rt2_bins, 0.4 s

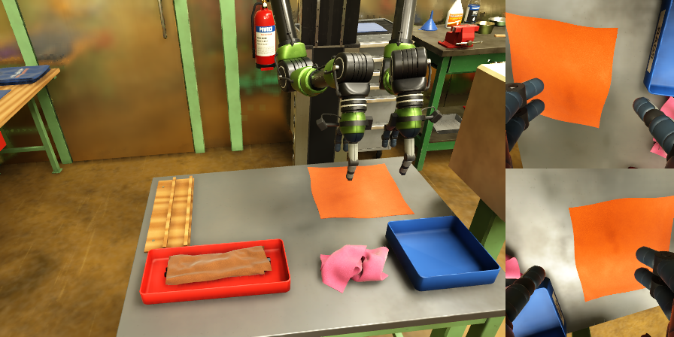R 613 -42 1042, -18 -1 -98, -98 -3 18, 91, tips 0 -55 146, 12 54 147, -12 53 147. L 595 93 1043, -18 -1 -98, 98 9 -18, 89, tips 0 53 145, 12 -53 147, -12 -54 147. Base. Camera 1450 -241 1560, -84 -4 -54, -3 100 -4

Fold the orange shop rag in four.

0 91 117 92 129 118 128 120 128 135 128 128 123 128 128 122 128 93 140 92 128 118 125 117 128 121 128 128 135 128 128 135 128 128 128 128
